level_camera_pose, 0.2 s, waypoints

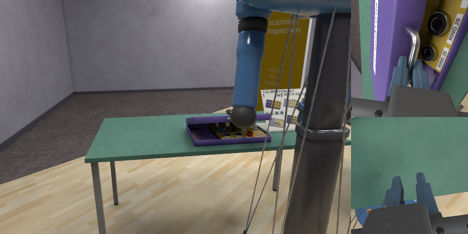R 770 465 1457, -4 94 34, 99 0 12, 22. L 348 428 1383, -10 66 75, 9 76 -65, 10. Base. Camera 594, 0 29 96, 100 1 0
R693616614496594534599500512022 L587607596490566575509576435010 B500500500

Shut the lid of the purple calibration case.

R693617614496594534599500512022 L588614594490564576509577437007
